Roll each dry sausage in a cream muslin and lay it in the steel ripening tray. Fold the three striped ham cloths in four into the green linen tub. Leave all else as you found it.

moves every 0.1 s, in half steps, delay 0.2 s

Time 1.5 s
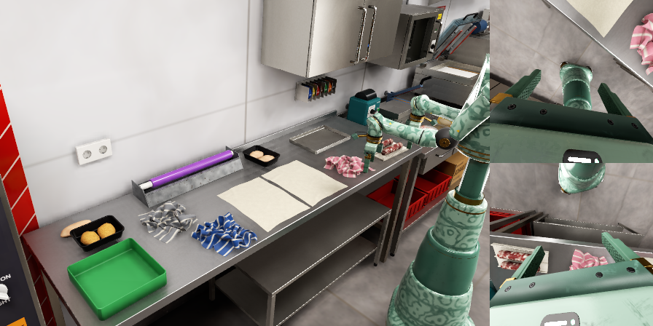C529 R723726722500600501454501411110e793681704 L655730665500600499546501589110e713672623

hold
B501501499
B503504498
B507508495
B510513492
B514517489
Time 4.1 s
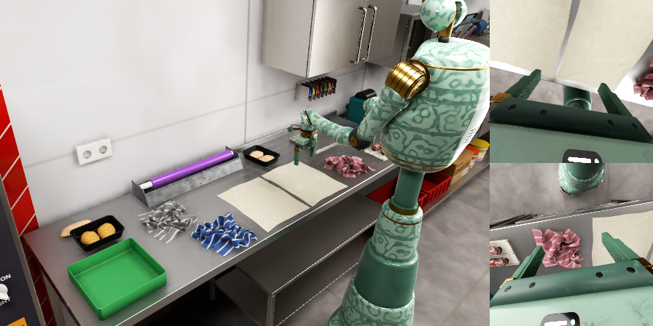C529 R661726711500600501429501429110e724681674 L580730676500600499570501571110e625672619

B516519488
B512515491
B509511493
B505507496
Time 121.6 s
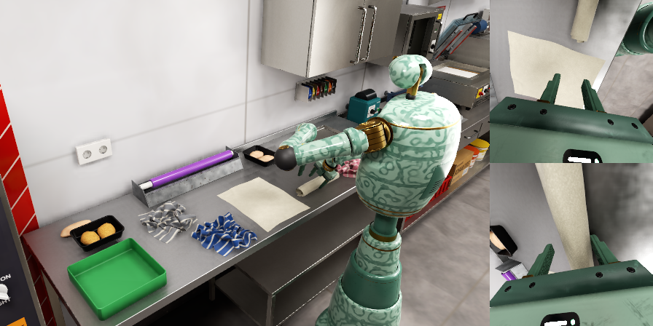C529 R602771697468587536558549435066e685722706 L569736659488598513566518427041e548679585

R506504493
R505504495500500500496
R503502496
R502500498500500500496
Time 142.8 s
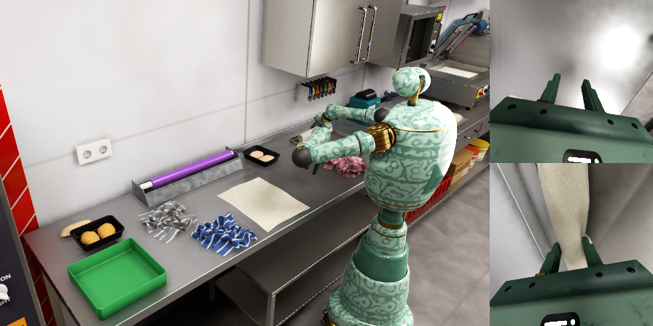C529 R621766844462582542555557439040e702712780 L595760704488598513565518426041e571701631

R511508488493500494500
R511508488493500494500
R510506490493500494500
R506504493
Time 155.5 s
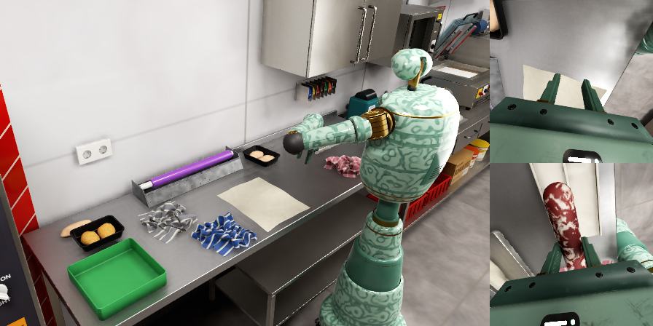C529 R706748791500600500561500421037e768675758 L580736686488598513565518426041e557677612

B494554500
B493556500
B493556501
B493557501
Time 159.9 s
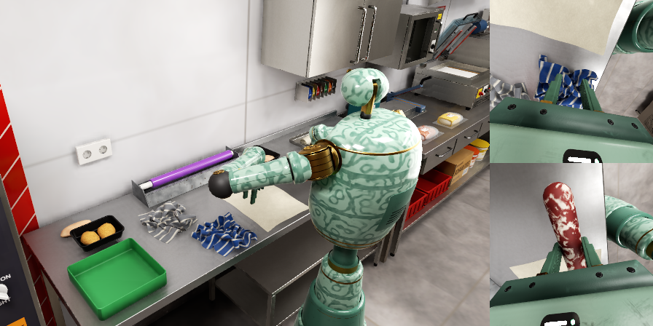C529 R594751679500600500564500423037e666697687 L515743608494600507566510426035e491680538

R440508457 L504508499496500497500
R442508457500498500500 L504508499
R442508457 L504508499
R442508457 L505510497498500498500
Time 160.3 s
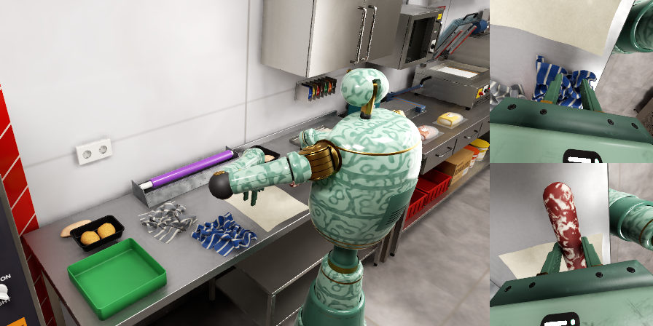C529 R581753670500600500564500424037e652702684 L516745608496600505566507425035e491681538

R444508458500498502500 L505508497496500497500
R447508460 L504508499
R449510463 L504508499498500498497
R448516465 L504508499498500498497
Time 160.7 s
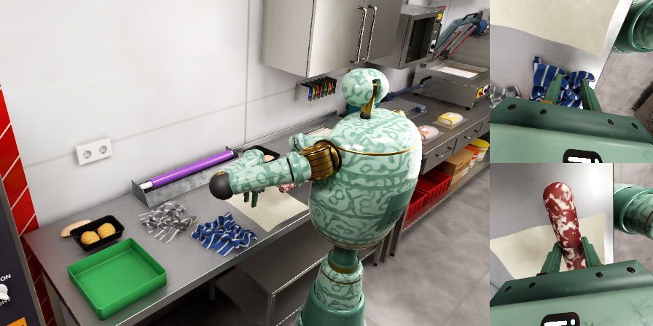C529 R569755662500600500565500424037e638705680 L517747607497600504566505425035e491682539

R448520465500498500500e451516461 L502506498498498498500
R452526467 L504508499
R455530470 L505508497498500500500
R457532473 L505506497496500499500
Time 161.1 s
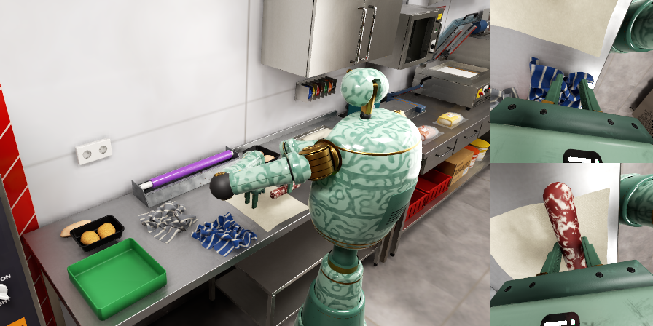C529 R558759654500600499566499425037e627707674 L517749607498600502567503426032e492682539

R459532473500498502500 L504504499496500497500
R462532476 L502506500
R466530479 L502506498
R481516486
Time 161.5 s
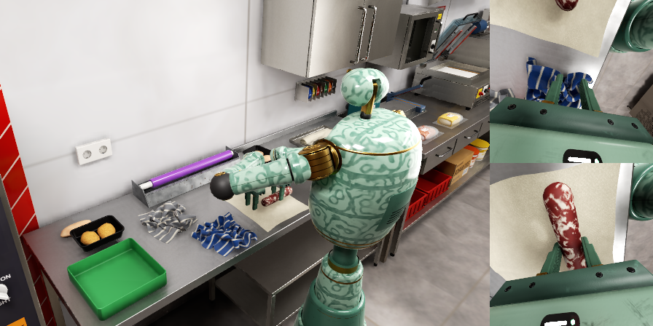C529 R549766648501600499566499425037e618709665 L518750607499600500567501426032e492683540

hold
hold
hold
hold
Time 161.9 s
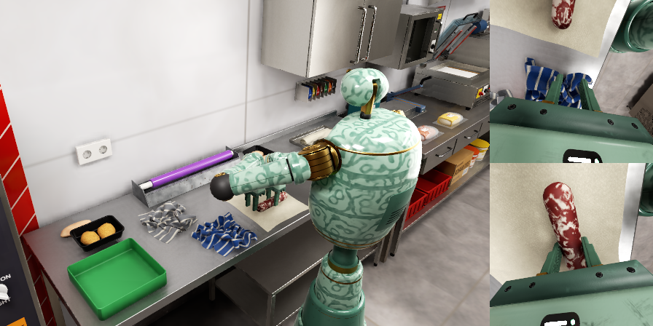C529 R544770645500600499567500426037e614710661 L518751607500600500567500426032e492684540

R500498500
R500500500
R500504500
R502508500502500500500
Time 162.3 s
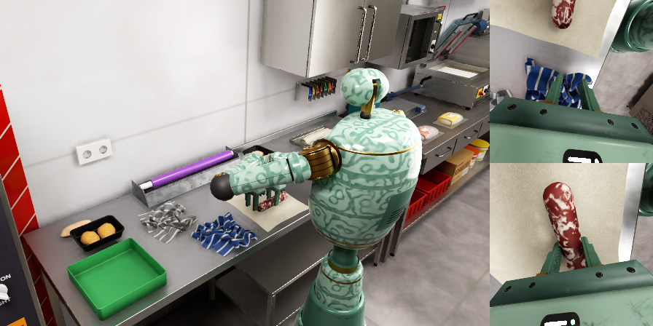C529 R544770645500600499567500426037e614710661 L518751607500600500567500426032e492684540

R502508500
R500508500
R500508500
R502508500
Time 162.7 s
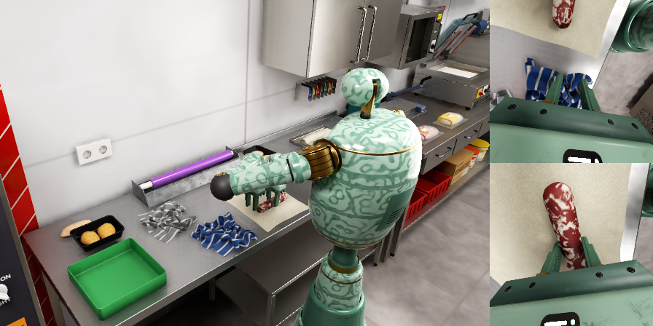C529 R544772646500600500567500425037e614710660 L518751607500600500567500426032e492684540

R502508500
R502508500
R500508500
R500506500
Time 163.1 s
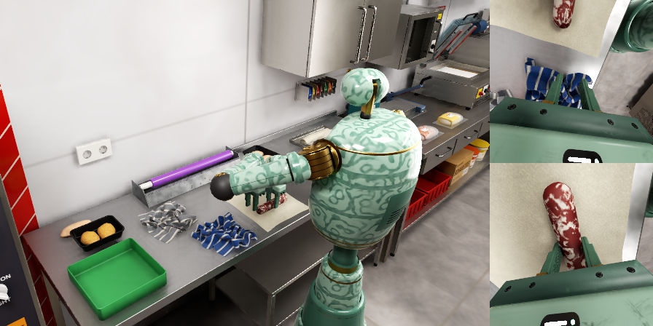C529 R544774646500600500567500425037e614711660 L518751607500600500567500426032e492684540

R500506500
R500498500
hold
R500498500
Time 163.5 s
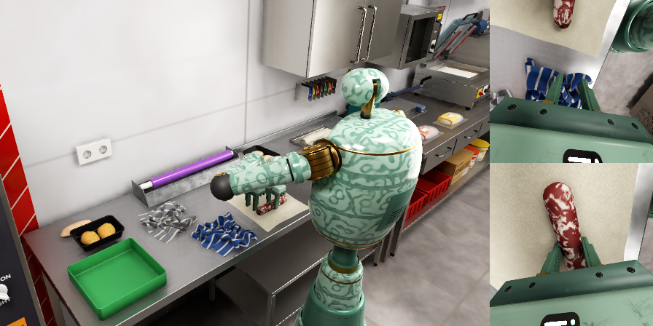C529 R544775646500600500567500426037e614711659 L518751607500600500567500426032e492684540

hold
hold
hold
R500500500500500500510
R500500498500500500505
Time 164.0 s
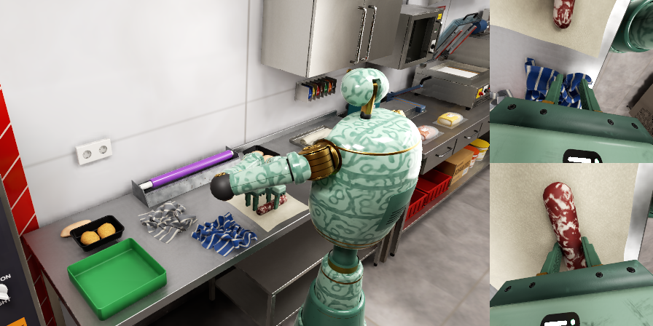C529 R544775646500600500567500426037e614711659 L518751607500600500567500426032e492684540

hold
hold
R502498500500500500509
hold
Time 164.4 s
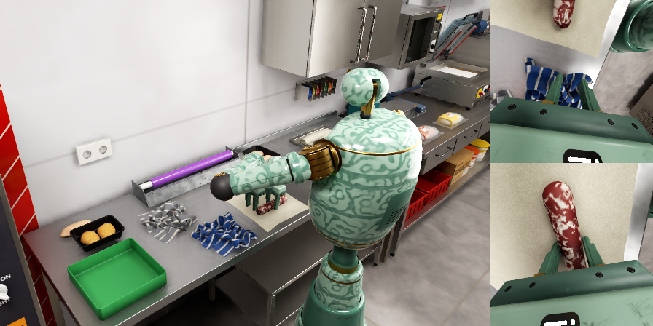C529 R544775646500600500567500426042e614711659 L518751607500600500567500426032e492684540

hold
R500500500
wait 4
R502478500 L507508504
R502458500 L514516509
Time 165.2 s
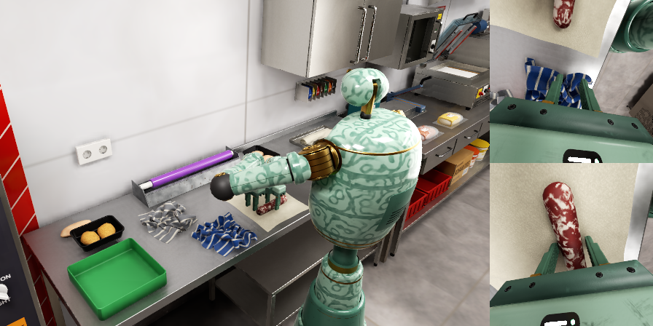C529 R544775646500600500567500426051e614711659 L518751607500600500567500426032e492684540

R502448500 L520520512
R504454501 L519516514
R506462501 L526514514
R508472500500498498497 L530514512
